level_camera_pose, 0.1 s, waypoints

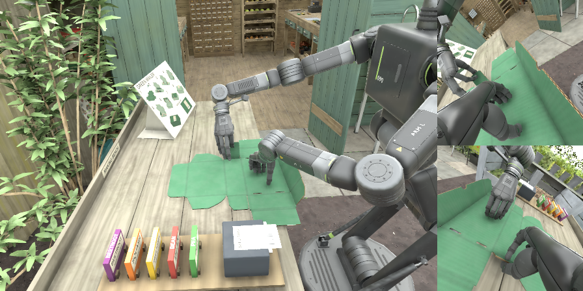R 20 609 1003, 14 99 -1, -1 -1 -100, 39, tips 17 28 125, 20 41 113, 4 123 122, -13 115 119, -27 94 108. L 137 643 847, 0 100 0, 16 0 -99, 59, tips 15 -12 124, 21 -87 125, 4 -84 125, -12 -88 122, -28 -90 109. Base. Camera 1519, -3 51 86, 100 5 0
R505652501514599499499499400039t500500500i500500500m500500500r500500500l500500500 L534661462500600500516500401059t500500500i500500500m500500500r500500500l500500500 B500500500

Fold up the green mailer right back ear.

R505652501513599498499499400038t500502500i500503504m500499500r500499500l500502500 L535664460500600496517496401063t500504500i500502501m500498500 B500500501
